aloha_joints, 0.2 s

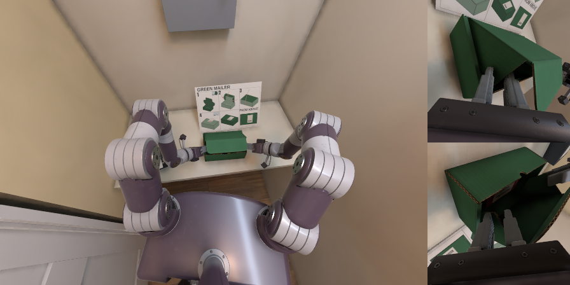R joints 19 41 46 84 -88 -59 55, 470 -125 968, 37 78 -50, -50 63 60, 22. L joints 9 33 54 103 -48 -66 -145, 431 90 970, 62 -60 -51, -25 -77 59, 22. Torso joints 827. Base. Camera 12 6 1689, 54 5 -84, 10 -100 0
[0.150, 0.577, 0.942, 1.798, -0.845, -1.149, -2.535, 0.23, 0.324, 0.723, 0.797, 1.460, -1.544, -1.032, 0.952, 0.23, 0.827, 0.000, 0.000, 0.000]

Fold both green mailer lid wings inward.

[0.172, 0.570, 0.943, 1.808, -0.869, -1.155, -2.534, 0.30, 0.338, 0.714, 0.791, 1.468, -1.563, -1.034, 0.960, 0.23, 0.827, 0.000, 0.000, 0.000]
